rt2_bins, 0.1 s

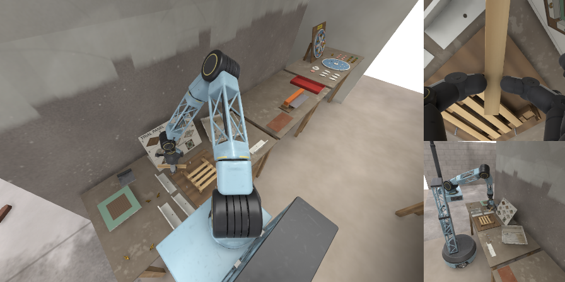R 586 -66 131, 3 -2 -100, 73 -68 4, 16, tips 0 -22 158, 30 94 176, 0 18 160, -30 95 176. Base. Head -43 50. Camera -3 151 1082, 47 -44 -77, -68 -73 0

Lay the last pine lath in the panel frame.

0 124 111 123 127 128 152 253 128 128 128 128 128 128 128 128 128 128 128 128 128 128 128 128 128
